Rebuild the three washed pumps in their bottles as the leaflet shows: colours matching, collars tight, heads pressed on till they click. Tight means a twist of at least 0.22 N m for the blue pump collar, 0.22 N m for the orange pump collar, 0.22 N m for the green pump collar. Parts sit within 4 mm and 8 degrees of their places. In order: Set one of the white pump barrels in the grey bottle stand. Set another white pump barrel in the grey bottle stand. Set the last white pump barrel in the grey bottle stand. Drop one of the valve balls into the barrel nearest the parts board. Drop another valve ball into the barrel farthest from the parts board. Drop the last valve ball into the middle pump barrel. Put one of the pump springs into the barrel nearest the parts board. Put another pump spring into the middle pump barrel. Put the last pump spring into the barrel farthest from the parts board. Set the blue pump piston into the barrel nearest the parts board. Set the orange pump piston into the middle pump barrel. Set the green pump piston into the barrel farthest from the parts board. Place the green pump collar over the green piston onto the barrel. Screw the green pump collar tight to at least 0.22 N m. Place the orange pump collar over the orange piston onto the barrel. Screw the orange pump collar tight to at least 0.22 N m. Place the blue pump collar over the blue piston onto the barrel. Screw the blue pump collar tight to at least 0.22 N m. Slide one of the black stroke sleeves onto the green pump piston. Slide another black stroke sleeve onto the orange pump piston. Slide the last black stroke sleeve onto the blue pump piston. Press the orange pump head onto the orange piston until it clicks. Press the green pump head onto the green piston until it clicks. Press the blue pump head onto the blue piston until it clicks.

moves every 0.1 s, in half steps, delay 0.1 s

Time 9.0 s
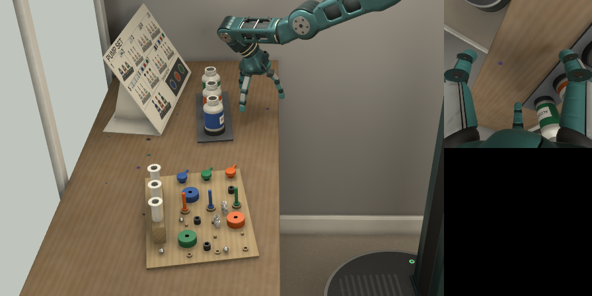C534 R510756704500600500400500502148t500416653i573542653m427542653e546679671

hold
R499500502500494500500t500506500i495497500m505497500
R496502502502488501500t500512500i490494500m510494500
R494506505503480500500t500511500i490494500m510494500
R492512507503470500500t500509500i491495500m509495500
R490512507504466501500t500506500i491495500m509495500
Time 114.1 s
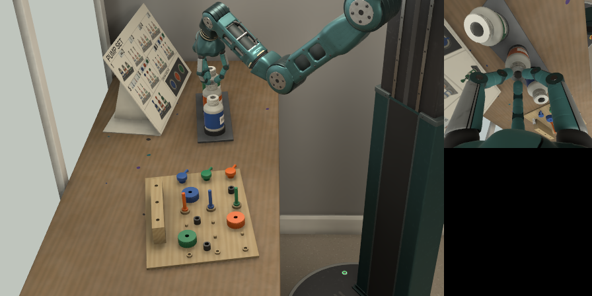C534 R476735698500600500542500409019t500480652i515509651m486508651e529707645

hold
Ri503502502m500500501
Rm502499500
hold
R500498497t500498500i506503502m498501499
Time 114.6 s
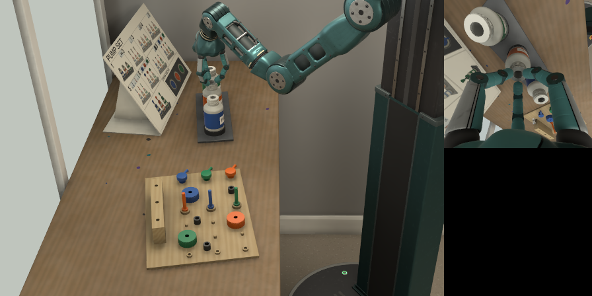C534 R476735698500600500542500409021t500481652i516509651m483510653e529707645

R496482492500502500500
R491466481t500497501i506503502
R480468453500504500500i501500500
R467482423500508500500i498499499
R461496409500510500500
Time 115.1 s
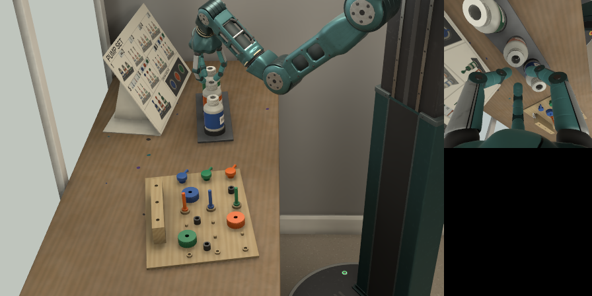C534 R471730688500600500539500408029t500478653i521512653m481511652e525706641

R460506406500510500500
R462512407498510499500
R463512408498510499500
R462514410500508500500
R463516408500508500500
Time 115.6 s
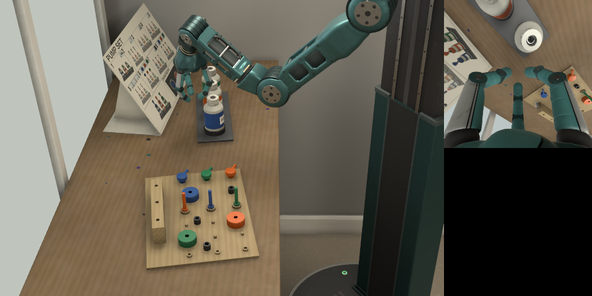C534 R462732665500600500531500405028t500478653i520511652m481511652e521707630

R463516408500510500500
R463516408500510500500
R463518408500508500500
R463520408497508500500
R465520409497510500500
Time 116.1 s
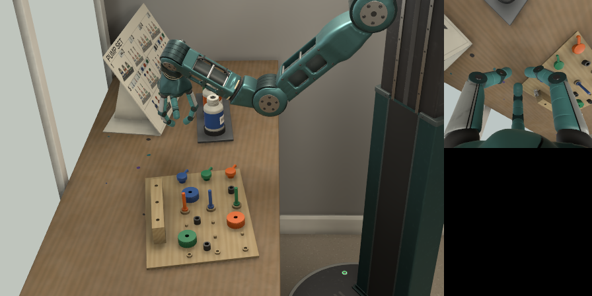C534 R451738637500600500522500402028t500478653i520511652m481511652e515705614

R464520411500510500500
R462520410500508500500
R465520409500508500500
R466526412499510502500
R468530419499508502500
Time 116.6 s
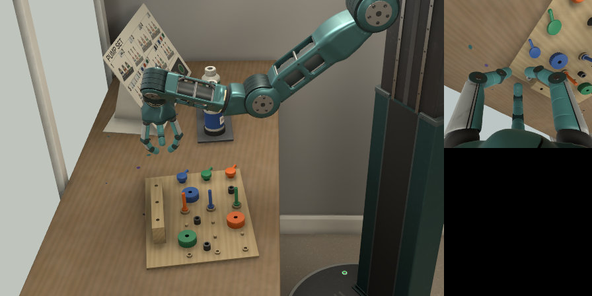C534 R441744612500600500513500401028t500478653i520511652m481511652e508697601

R479532445500506500500
R489528472
R494520488
R498510496
R500504497
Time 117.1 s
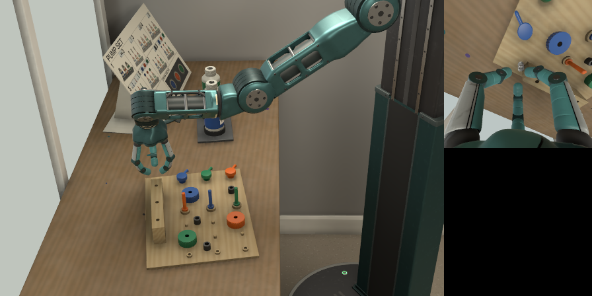C534 R437750603501600500510500401028t500478653i520511652m481511652e504691596

hold
R500500500
hold
hold
hold
R502516501
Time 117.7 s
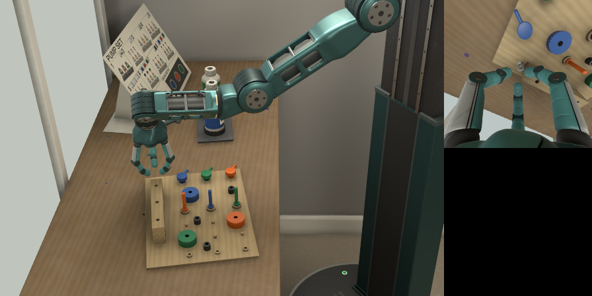C534 R437750603500600500510500401028t500478653i520511652m481511652e504691596

R502530501
R502536501
R500534500
R500528500
R500522500
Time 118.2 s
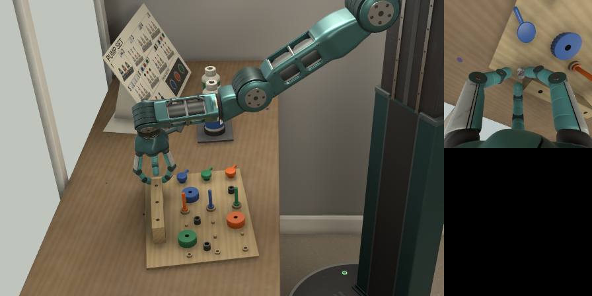C534 R438759603500600500510500401028t500478653i520511652m481511652e503690596

R500516500
R500512500
hold
hold
Rt500504500i498499500m502499500
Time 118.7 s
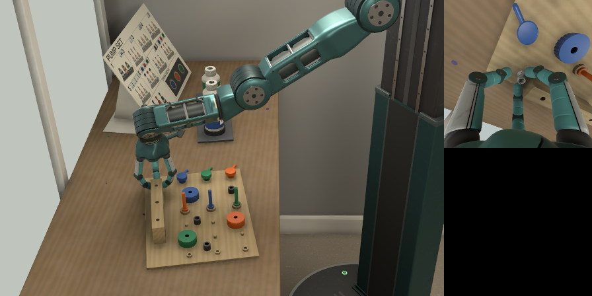C534 R438762604500600500510500401028t500478653i520511652m481511652e503688596

R500500500t500506500i496497500m504498500
hold
Ri496497500m504498500
Rt500503499i497498499m503498499
Rt500506497i493496497m506496497
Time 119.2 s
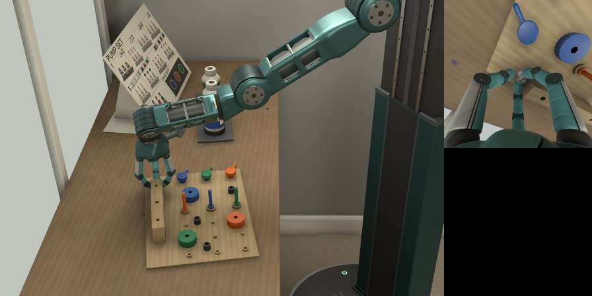C534 R437762604500600500510500401018t500484653i515509653m485509652e503688596

Rt500501500i498499500m502499500
Ri498499500
Rt500497501
Rm502499500
Rt500499500i497498499m503498499
hold
R499498502
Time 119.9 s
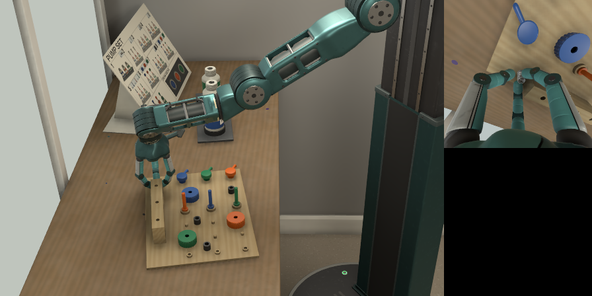C534 R437762604500600500510500401016t500485652i515508653m485508653e503688596

R499498504m503498499
R500498510i496498499m504498499
R499498514
R499500514i496498498
R499500512m504498498
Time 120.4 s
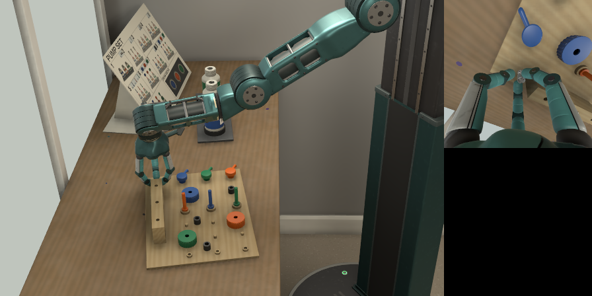C534 R437761606500600500510500401016t500485652i514508653m486508654e503689598

R499502504
R500502500t500498500i498499498m503499497
R500502500t500494500i502501498m499501498
Ri502501498m498501498
Ri502501498m497502498
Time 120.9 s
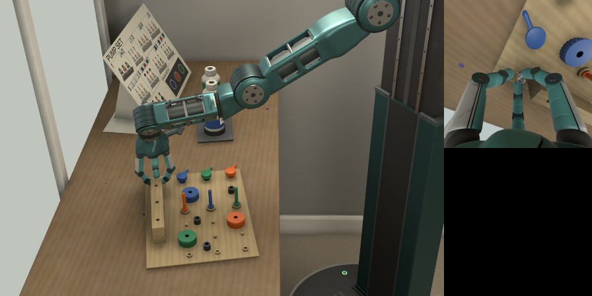C534 R437762607500600500510500401021t500480652i516509651m485509652e502689598

Ri502501499
Ri502501501m498501501
Ri502501502m498501502
R501500496
R500500493
R502500491
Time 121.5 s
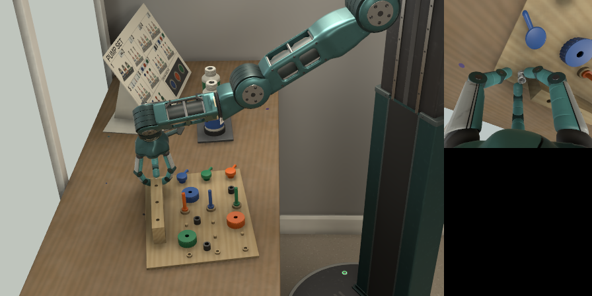C534 R437762607500600500510500401026t500479652i519511652m481511652e502689598

R502500491
hold
hold
hold
R501498496
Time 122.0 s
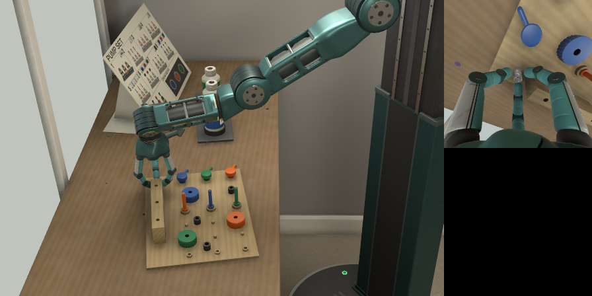C534 R437762605500600500510500401026t500479652i519511652m481511652e503689597

R500498493t500503500i498499500m502499500
Rt500505500i496497500m504498500
R501500498m504498500
Rt500505500i495497500m504498500
Rt500505500i495497500m504498500
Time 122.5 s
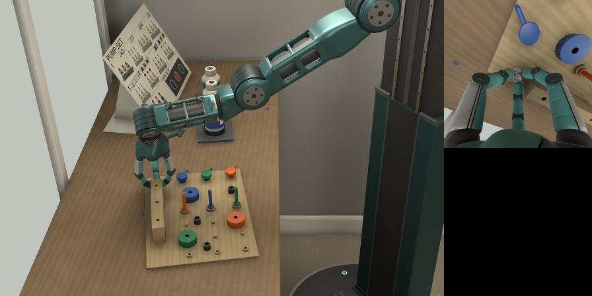C534 R438762604500600500510500401017t500484652i514508653m485509652e503689597

R500500500t500505500i495497500m504498500
Rt500501500i499500500m505497500
Rt500503498i496497497m504498497
Rt500506497i491495495m508495495
Rt500508496i489494494m509495494
Rt500506497i492495496m507496496
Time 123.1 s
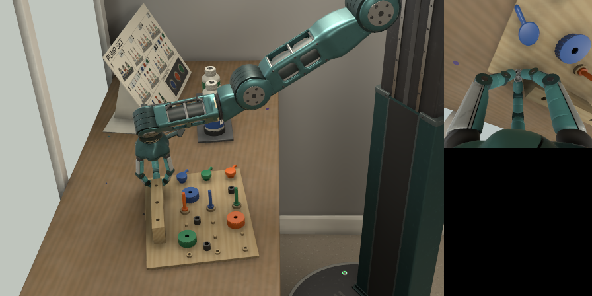C534 R438762604500600500510500401011t500487652i512507652m487507652e503689597

hold
hold
R500474500
R502450504
R508438526
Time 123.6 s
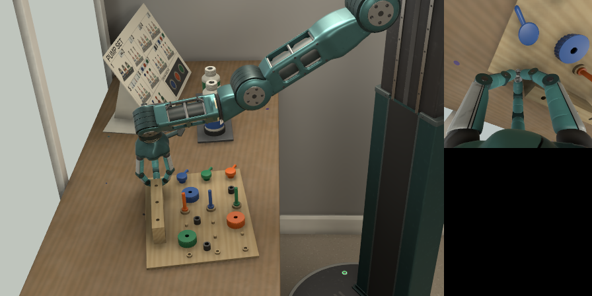C534 R437759604500600500510500401011t500487652i512507652m487507652e503690597

R516438552500498500500t500507497i491494495m508495496
R526452576500496500500t500508496i490494494m510494495
R529468591500494500500i489493494
R530474597500494500500
R530476597500494500500
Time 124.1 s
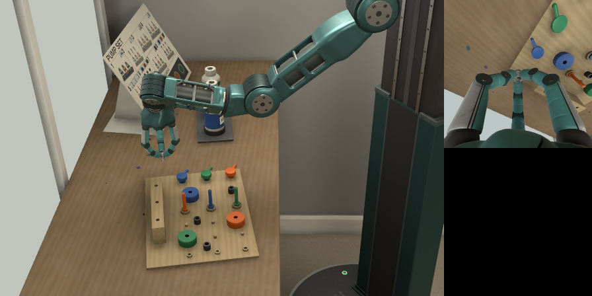C534 R443745622500600500514500401011t500487652i512507652m487507652e511701608

R530478597501494498500
R530478597501494498500
R529478596500494500500
R530478597500494500500
R530480597500496500500
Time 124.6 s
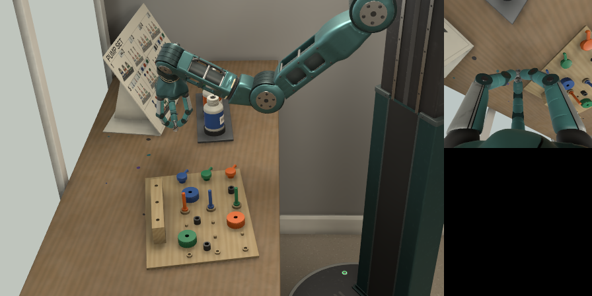C534 R451739647500600500519500402011t500487652i512507652m487507652e515704619

R530480597500496500500
R530478597502494501500
R531478595503494500500
R531478595501494498500
R529478596500494500500
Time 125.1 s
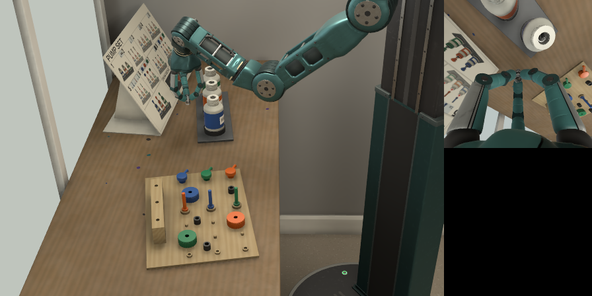C534 R459733674500600500524500403011t500487652i512507652m487507652e518704633

R530480597500494500500
R530480597502496501500
R532480598502496501500
R533480597500494500500
R531486595500494500500
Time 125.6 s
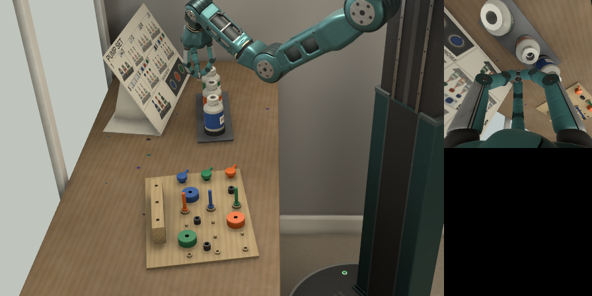C534 R468728701500600500529500404011t500487652i512507652m487507652e521697648

R529492591502494501500
R521504565
R513516537
R505514516
R502508507
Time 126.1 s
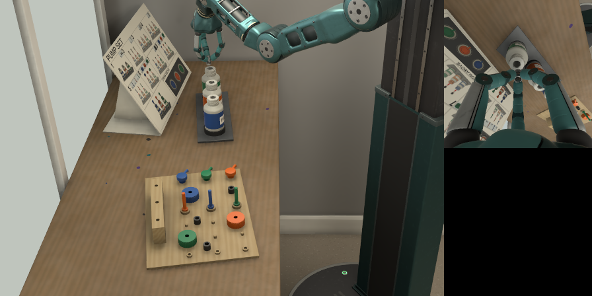C534 R474728721500600500533500406011t500487652i512507652m487507652e524690660

R500502503500498500500
R500502500
R500500500
hold
hold
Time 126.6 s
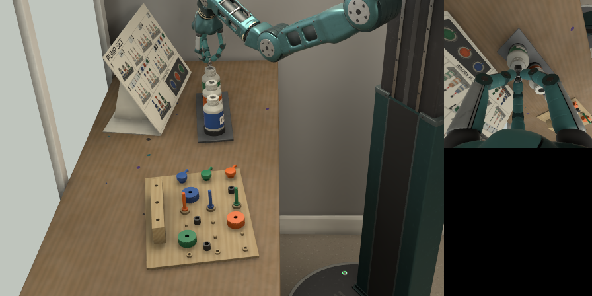C534 R475729722500600500534500406011t500487652i512507652m487507652e525690660

hold
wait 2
R500506500
R502514501
R502522501
R501522498
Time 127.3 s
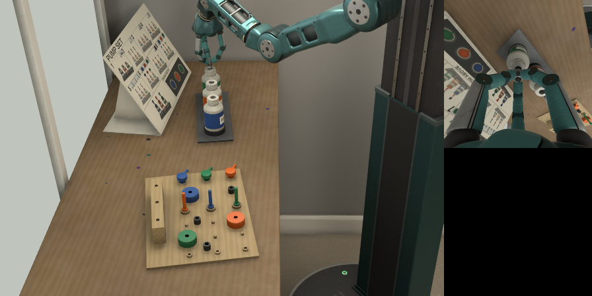C534 R475731722500600500534500406011t500487652i512507652m487507652e525691660

R500514500
hold
R500504497
hold
hold
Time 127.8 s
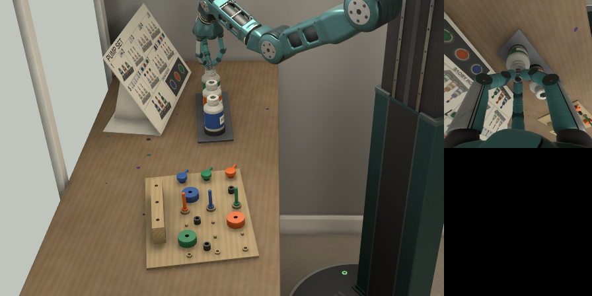C534 R475733722500600500533500406011t500487652i512507652m488507652e525691660

hold
R500496497
R498490496
R497498498
R498510499
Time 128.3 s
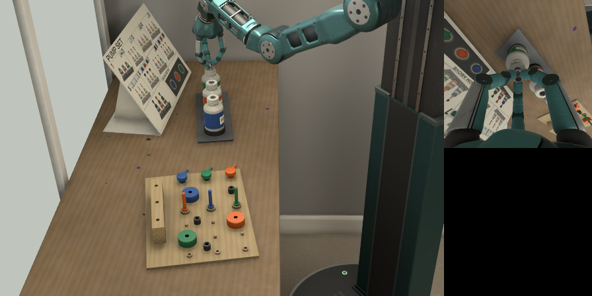C534 R474732722500600500534500406011t500487652i512507652m487507652e525691659

hold
R501506498
hold
Ri490493494m509493494
hold
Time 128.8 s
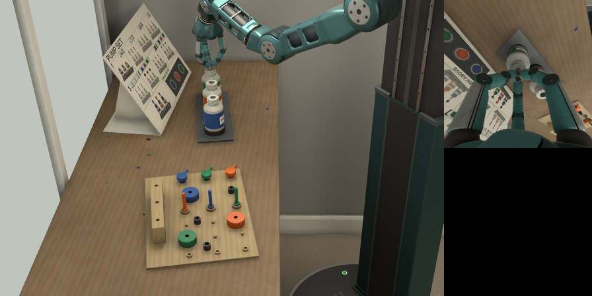C534 R475733722500600500534500406011t500487652i512507652m488507652e525691659

R500504497
R500496497i490493494m509494495
R498490499i490493494m509494495
R498498499i490493494m509494495
R498510499i490493494m509493495
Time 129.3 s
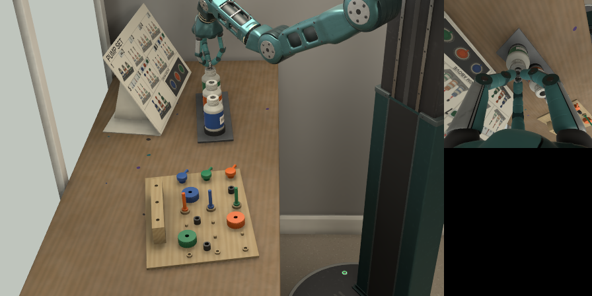C534 R474732722500600500534500406011t500487652i512507652m487507652e525691659

Ri490493494m509493495
R501510498i490493494m509494495
Ri490493494m509494495
Ri490493494m509494495
R500508497i490492494m509494495
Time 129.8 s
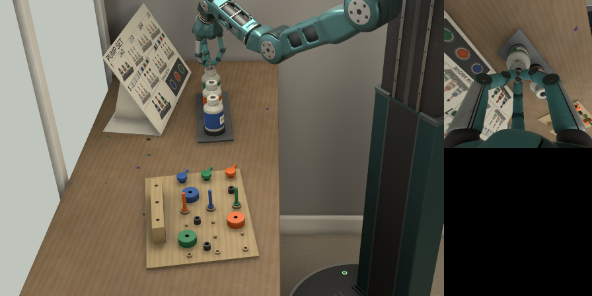C534 R474732722500600500534501406010t500487652i512507652m488507651e525691659

R500504497i490492494m508494495
R500498500i490492494m508494495
R500496503i490492494m509494495
R502496504i490492494m509493495
R500502503i490492494m509493495
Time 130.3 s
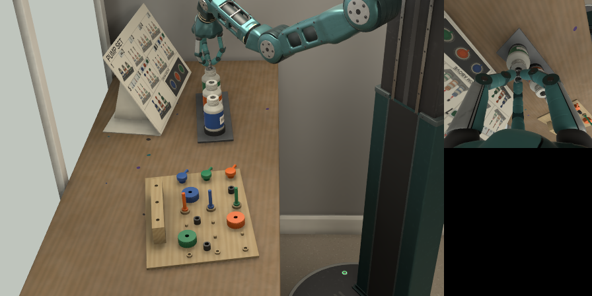C534 R474732722500600500534500406011t500487652i512507652m487507651e525691660

R502512501i490492494m509493495
Ri490492494m509493495
R501510498i490492494m509493495
Ri490492494m509493495
Ri490492495m509493496
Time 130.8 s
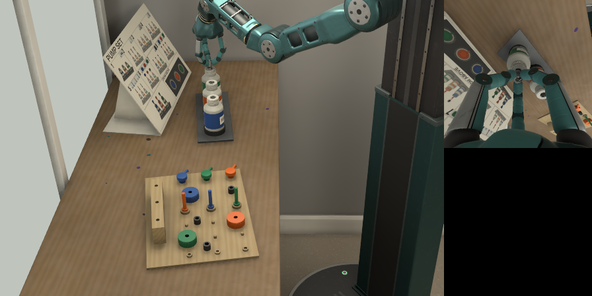C534 R475732723499600500534501406010t500487652i512507652m487507651e525691660

Ri490492495m509493496
Ri490492494m509494495
R500506500i490492494m509494496
R498492499i490492494m509494496
R498476499i490492494m508494496
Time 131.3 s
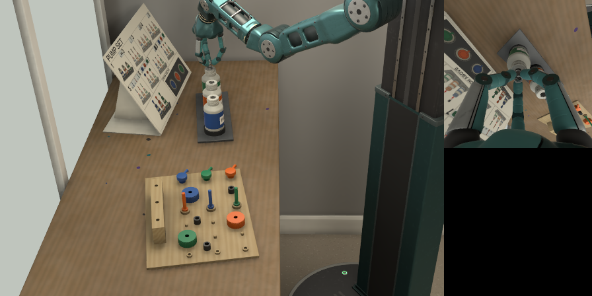C534 R475731722500600500534500406011t500487652i512507652m487507652e525691660

R500464497i490492494m509493495
R502466494i490492494m509493495
R502490494i490492494m509493495
R501512498i490492494m509493495
R500518500i490492494m509493495
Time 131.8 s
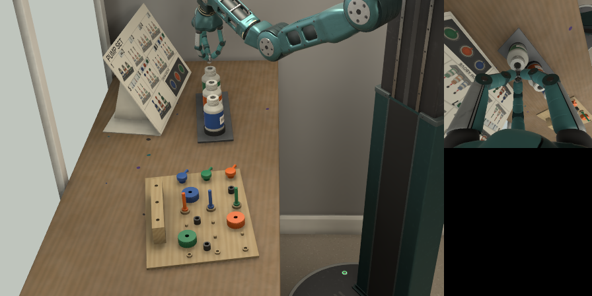C534 R475727722500600500534500406011t500487652i512507652m487507652e524690660

R499512502i490492494m509493495
Ri490492494m509493495
Ri490492494m509493495
R501498498i490492494m509493495
Ri490492494m509493495
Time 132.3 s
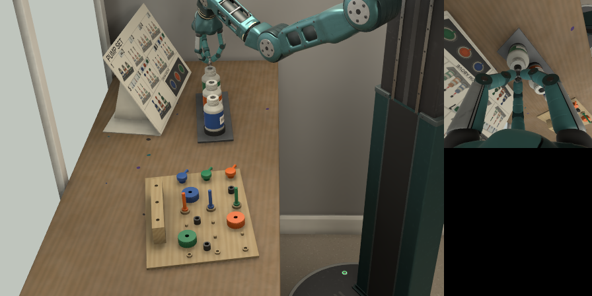C534 R475728722500600500534500406011t500487652i512507652m487507652e525690660

Ri490492494m509493495
Ri490492494m509493495
Ri490492494m509493495
Ri490492494m509493495
Ri490492494m509493495
Ri490492494m509493495
R500502500i490492494m509493495
R502508504i490492494m509493495
R504514508i490492494m509493495
R504520505i490492494m510493495
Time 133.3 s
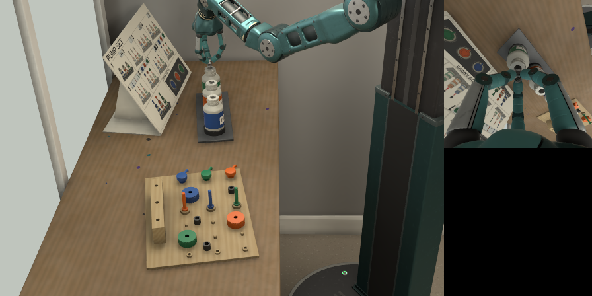C534 R475730723500600500534500406011t500487652i512507652m487507652e525690660

R502522501i490492494m510493495
R500514500i490492494m509493495
Ri490492494m510493494
R502510501i490492494m510493494
Ri491492494m510493494
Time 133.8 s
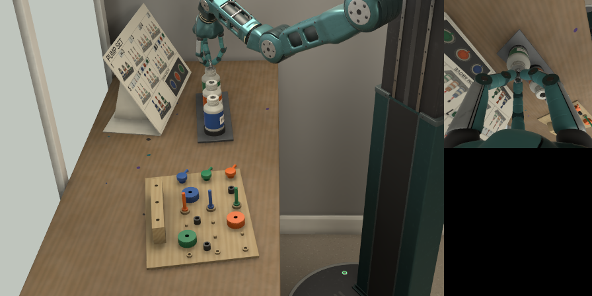C534 R475732723500600500534501406010t500488652i511507652m487507652e525691660

Ri491492494m510493494
Ri491492495m510493495
R502504501i491492495m510493494
R499496502i491492495m510493494
Ri490492495m510493494
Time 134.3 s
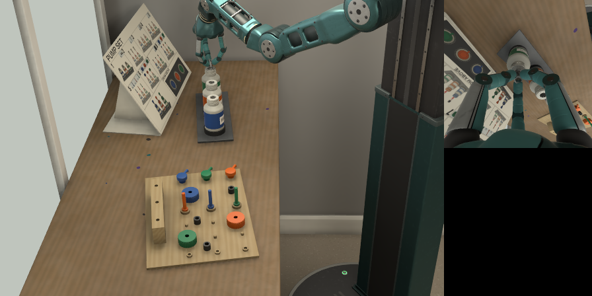C534 R475732723500600500534500406011t500487652i512507652m487507652e525691660

R499506502i490492494m510493494
R500510500i490492494m510493495
R501510498i490492494m509493495
Ri490492494m509493495
Ri490492494m510493494
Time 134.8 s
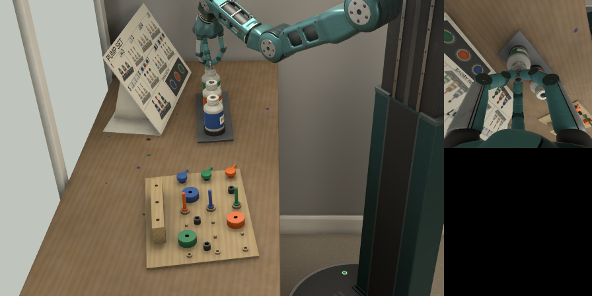C534 R475732723500600500534500406010t500487652i512507652m487507652e525690660

Ri490492494m510493494
Ri490492495m510493495
Ri490492495m510493495
R501502498i490492494m510493495
R504494498i490492494m510493495
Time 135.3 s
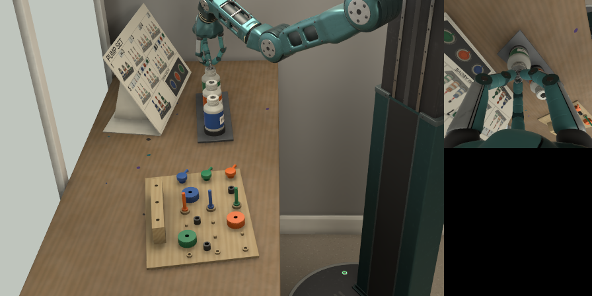C534 R475732723500600500534500406011t500487652i512507652m487507652e525690660

R504500498i490492494m510493494
R501510498i490492494m510493494
R501510498i490492494m510493494
R501510498i491492494m510493494
Ri491493494m510493494
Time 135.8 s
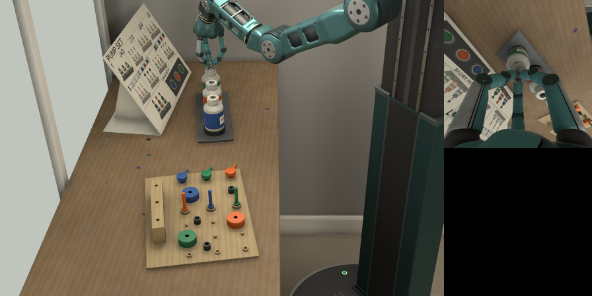C534 R475732723499600500534501406010t500487652i511507652m487507652e525691660

Ri491493495m510493495
Ri491493495m510493495
Ri491493495m510493495
R503504500i491493495m510492494
R502498501i491493495m510492494
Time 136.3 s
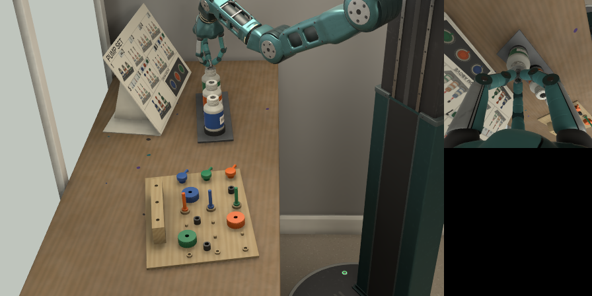C534 R475732723500600500534500406011t500487652i511507652m487507652e525691660

R499494502i491493495m510492494
R496494502i491493495m510492494
R496500502i491492495m510492494
R497512500i490492494m510492494
R500512500i490492494m510492494
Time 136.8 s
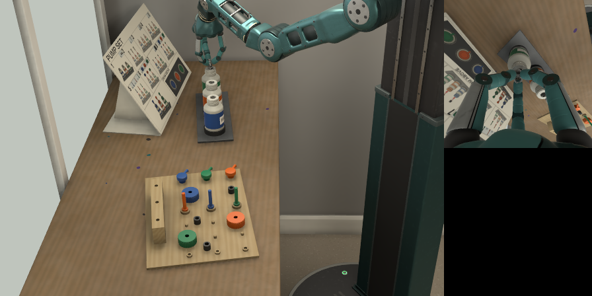C534 R475732723500600500533500406011t500487652i512507652m487507652e525690660

Ri490492495m509493495
R500510500i490492495m509493495
Ri490492495m510493495
Ri490492494m510493495
Ri490492494m510493495
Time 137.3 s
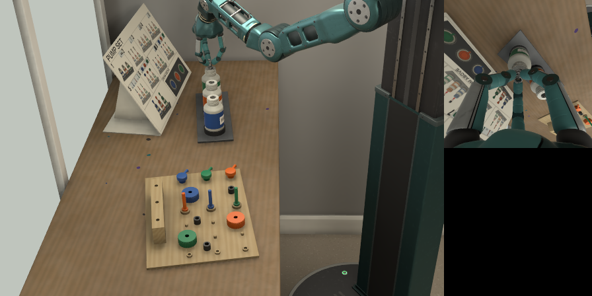C534 R475732723500600500533500406010t500487652i512507652m487507652e525690660

Ri490492494m510493495
R500502500i491492494m510492494
R500486500i491492494m510492494
R500470497i491492494m510492494
R500460493i490492494m510492494
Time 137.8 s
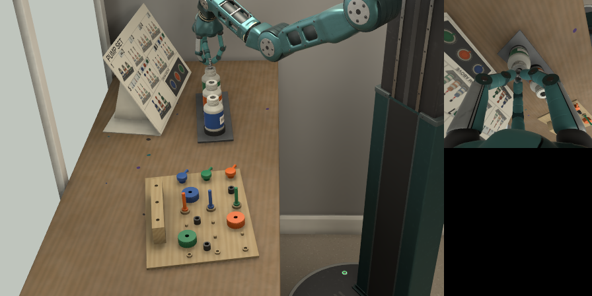C534 R475729723500600500534500406011t500487652i512507652m487507652e525689661

R500474490i490492494m510492494
R499500494i490492494m510492494
R500516497i490492494m510492494
R500516500i491492494m510492494
Ri491492494m510492494
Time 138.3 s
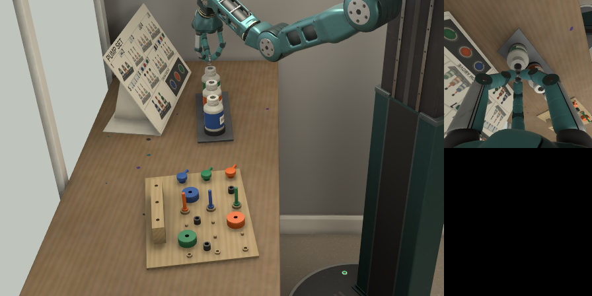C534 R475728722500600500534500406011t500487652i512507652m487507652e524690660

R500502500i490492494m510492494
Ri490492494m510492494
Ri490492494m510492494
Ri491492494m510492494
Ri491492494m510492494
Ri491492494m510492494
Ri491492494m510492494
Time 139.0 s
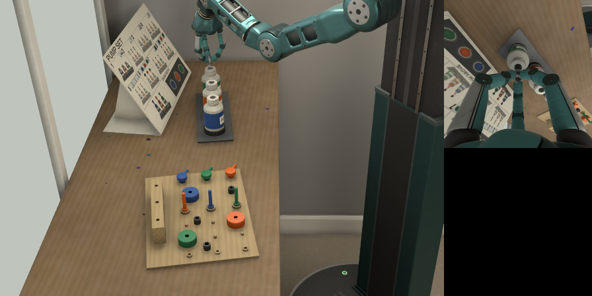C534 R474728722500600500534500406011t500487652i512507652m487507652e525690660

Ri491492494m510492494
Ri491492494m510492494
Ri491492494m510492494
R502504504i491492494m510492494
R504512508i491492494m510492494
R506518509i491492494m510492494
R505522504i491492495m510492495
R502520501i491492495m510492495
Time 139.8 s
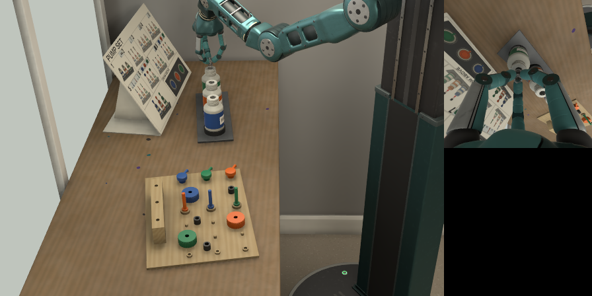C534 R475731723500600500534500406011t500487652i512507652m487507652e525691660

Ri491492495m510492495
Ri491492494m510492494
R500510500i491492495m510492494
Rt500507497i491492495m510492494
Ri491492495m509492494
